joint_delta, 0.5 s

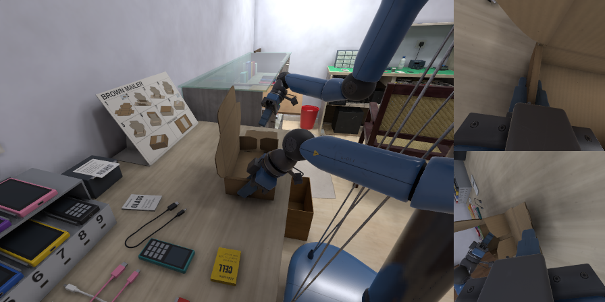R joints 34 5 86 47 -102 -21, 452 -276 900, 25 70 -67, -3 -68 -73, 0. L joints -28 -20 105 -19 -53 46, 412 107 846, 60 -1 -80, 15 -98 13, 13. Torso joints 777. Base. Camera 266 567 1266, 34 -79 -51, -93 -37 -3

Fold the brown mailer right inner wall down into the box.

R534565283558533328500 L540482498558572470493 B500500500
